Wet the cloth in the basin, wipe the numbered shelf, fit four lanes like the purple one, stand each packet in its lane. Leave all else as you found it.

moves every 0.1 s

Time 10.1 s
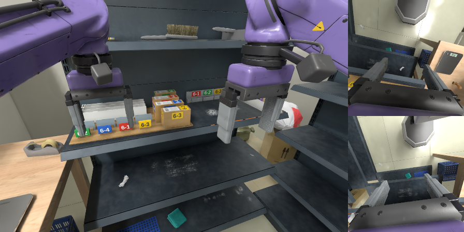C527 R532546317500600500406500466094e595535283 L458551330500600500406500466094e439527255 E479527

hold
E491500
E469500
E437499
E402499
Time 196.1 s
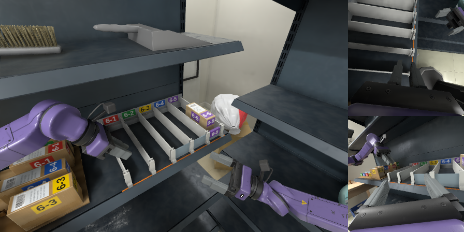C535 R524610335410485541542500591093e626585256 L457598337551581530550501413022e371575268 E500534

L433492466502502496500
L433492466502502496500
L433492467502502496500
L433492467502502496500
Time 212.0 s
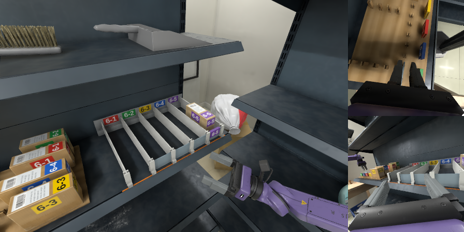C535 R524610335410485541542500591093e626585256 L315606268543586527553500415022e366567214 E500534

hold
hold
hold
hold
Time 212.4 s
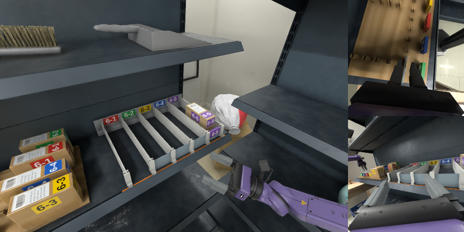C535 R524610335410485541542500591093e626585256 L311607266543586526553500415022e365567218 E500534

hold
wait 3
L500508500
L500516500
L500524500
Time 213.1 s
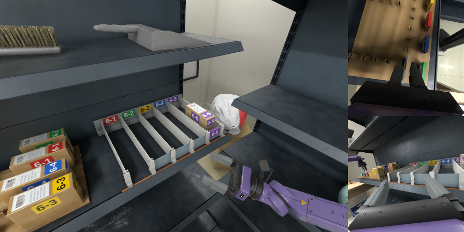C535 R523610335410485541542500591093e626585256 L311610266543586526553500415022e364568218 E500534

L500527500
L500525500
L500521500
L501513500
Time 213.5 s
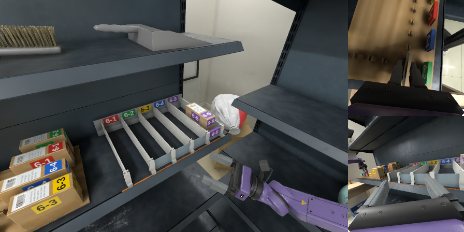C535 R524610335410485541542500591093e626585256 L311617266543586527553500415022e364571217 E500534

hold
L500502500
hold
hold
L500500500500500500478
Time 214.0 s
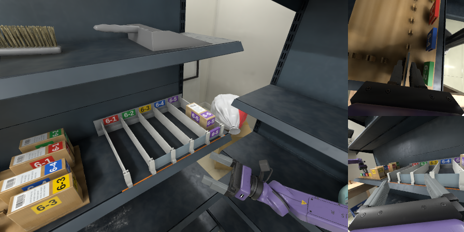C535 R524610335410485541542500591093e626585256 L311618266543586526553500415022e364572217 E500534

hold
hold
hold
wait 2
L499491499
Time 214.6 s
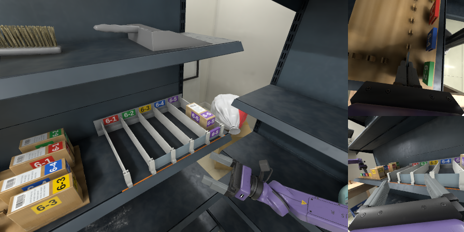C535 R524610335410485541542500591093e626585256 L311618266543586526553500415007e364572217 E500534

L499483500
L504478501
L512478503500501500500
L526479506e508489477
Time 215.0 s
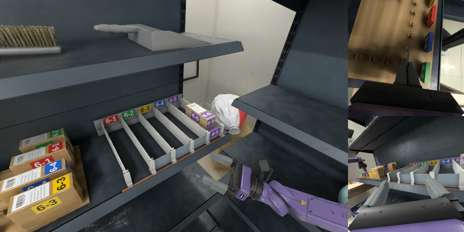C535 R524610335410485541542500591093e626585256 L312613267543587526553500415007e365570216 E500534

L539478509501503499500
L554477511501504498500
L564476512502505497500
L570478512502505497500
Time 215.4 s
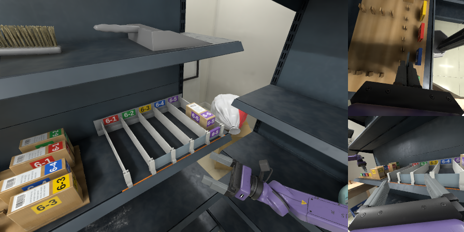C535 R523610335410485541542500591093e626585256 L326606270544586525550500413007e369568205 E500534

L573480512502505497500e517507465
L574484511501505497500e515507471
L575486511501505496500
L575489512501505496500
